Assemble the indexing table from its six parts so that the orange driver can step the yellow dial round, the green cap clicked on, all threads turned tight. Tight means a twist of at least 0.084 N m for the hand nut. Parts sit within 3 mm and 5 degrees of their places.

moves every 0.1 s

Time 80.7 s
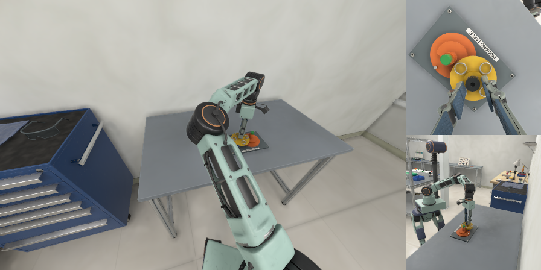C541 R555618395500600500484500401034e506549322 E515542

R500500500499445500500
R500500499500445500500
R500500501500445500500e506488495
R500500500500445500500
R500499500500445500500
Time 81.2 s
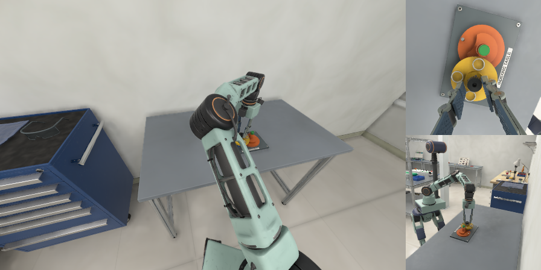C541 R555618395500600500577500436034e510543320 E515542

R500500500499444500500e508489496
R500500500499445499500
R500500500500444500500e510487495
R500500500500444500500
R501499500500444500500e505494498
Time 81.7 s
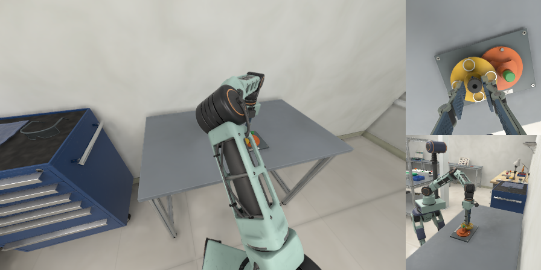C541 R555618395500600500594500534034e515537318 E515542

R500500500499445500500
R499501500499444500500e500501501
R500500500500447500500
R500500500500456500500e499501500
R500499500499470500490
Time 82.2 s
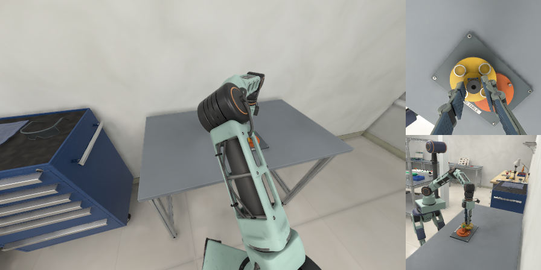C541 R555618395500600500526500597034e515536318 E515542

R499500500499494500500
R500500500500518500500
R500500500501538500500
R500500500501551500500
R500500500501555500495e490511504
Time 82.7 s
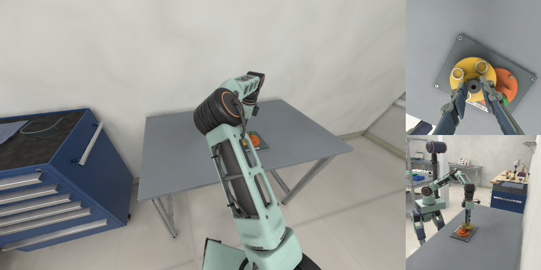C541 R555618395499600500561500579028e512540319 E515542

R500500499500555500500
R499500499500556499500
R499500499500555499500e492511503
R499500499500556500500
R498501498501555500500
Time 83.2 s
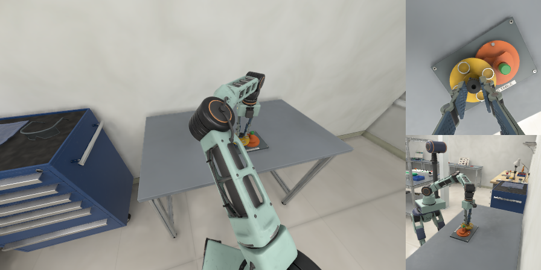C541 R556618396500600500599500488027e508546322 E515542

R498501498500555500500
R497501499500555500500e496510503
R497501500500555500500
R497501500500556501500
R497501500501555501500
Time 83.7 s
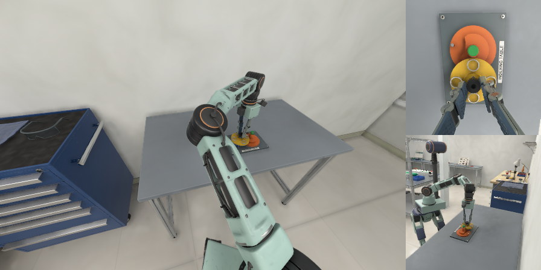C541 R556618395500600500540500408027e505552323 E515542

R497501500501555500500
R497501500501555500500e496508502
R497501500501554501500
R497501501501555501500e501498500
R497501501501556501500
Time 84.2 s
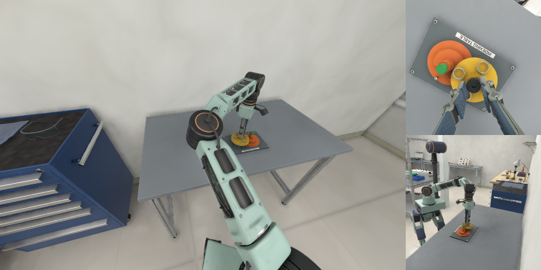C541 R556618395501600500442500419027e504556324 E515542

R497501501501555501500e499502500
R497501501501555500500e500496498
R497501501501556500500
R497500501501554501500e499502500
R498500501501543501500
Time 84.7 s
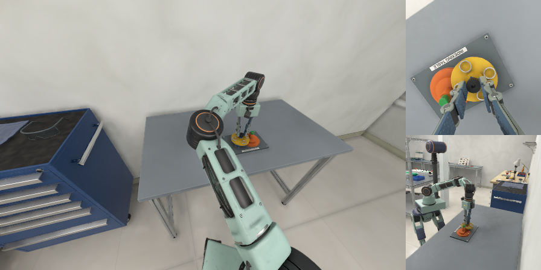C541 R556618395500600499400500509027e504557325 E515542

R498500501501531500500
R498500501501517500500
hold
hold
R500500500500500500500
hold
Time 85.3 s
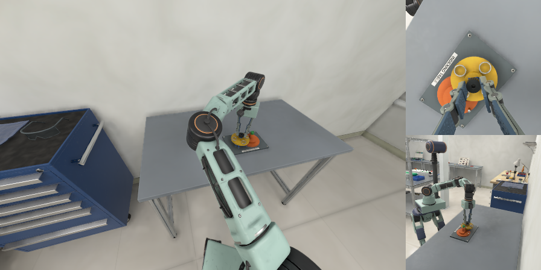C541 R556618395500600500407500537027e504558325 E515542

hold
hold
R499500501500488500510
R498500501500474500508
R498500501500460501500
R500500500499451500500
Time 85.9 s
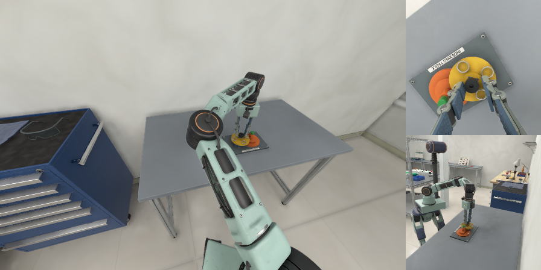C541 R555618395500600500400500503035e504557324 E515542

R501500500499446500500
R499500500500444500500e503487496
R500500500500444500500
R500500500499444500500
R500500501499445500500
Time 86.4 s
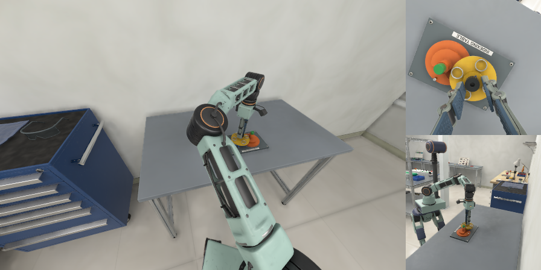C541 R555618395500600500446500416035e506551323 E515542

R501500500500445500500e504488496
R500500499500445500500
R500500500500444500500
R500500501499444500500e507488496
R500499500499445499500
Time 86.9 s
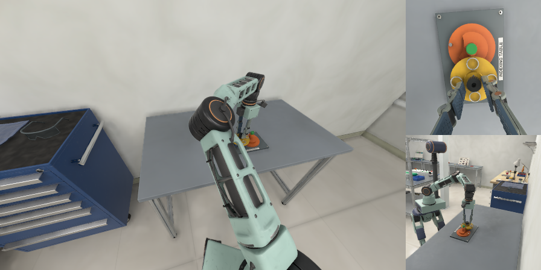C541 R555619395500600499554500416035e509545321 E515542

R500499500500444500500
R500500500500445500500e508487495
R501500500500445500500
R500500500499445500500
R500500500499444500500e509489496
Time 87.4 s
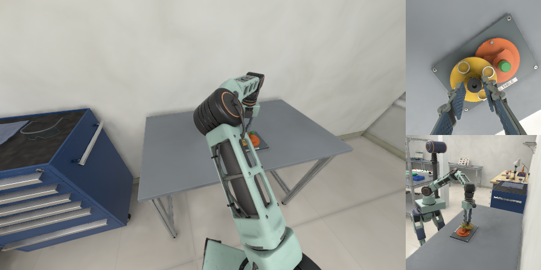C541 R555618395500600499600500504035e513539319 E515542

R500500500500445500500
R501499500500445500500e503495498
R500500500499445500500
R499501500499444500500e500500500
R500500500500447500500e498502500
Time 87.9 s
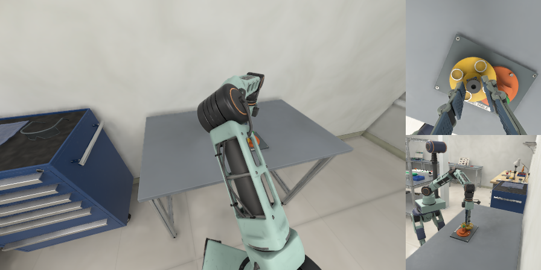C541 R555618395500600500548500588035e515536318 E515542

R499500500500456500500
R500500500499469500489e500501500
R501499500500494500500
R500501500500518500500
R499500501501538500500
